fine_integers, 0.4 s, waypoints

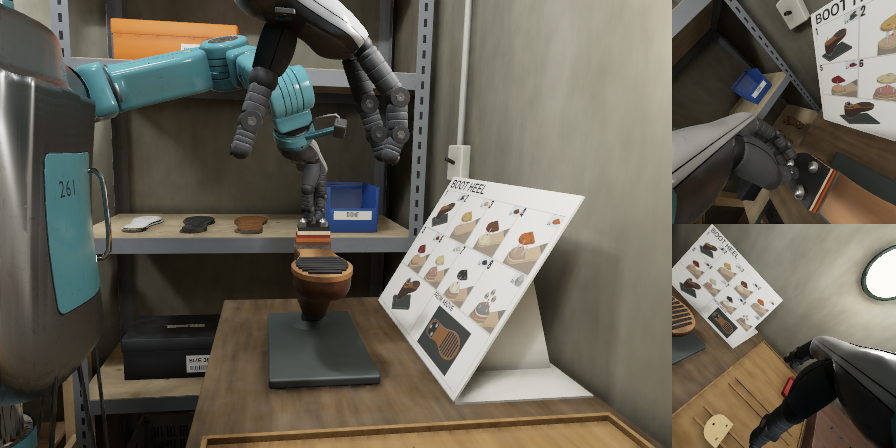R 387 -310 317, 0 0 -100, 100 0 0, 96, tips 15 -12 123, 21 106 124, 4 106 125. L 470 132 200, -1 -1 -100, -44 -90 1, 7, tips 14 -35 124, 24 -57 125, 6 -57 125. Base. Camera 308 -702 314, 24 96 -15, 97 -24 2
38701,-31034,31737,22209,22209,-13,9600,1503,-1200,12308,2122,10561,12426,404,10631,12533,47023,13214,20031,30498,-7039,-130,718,1439,-3452,12439,2440,-5678,12520,564,-5662,12470,0,0,0

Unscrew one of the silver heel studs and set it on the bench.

38782,-31026,31746,22212,22214,-3,9600,1500,-1198,12309,2123,10560,12426,403,10630,12534,47071,13409,20231,31236,-3713,101,790,1466,-3331,12443,2437,-5801,12528,565,-5770,12473,6,72,3
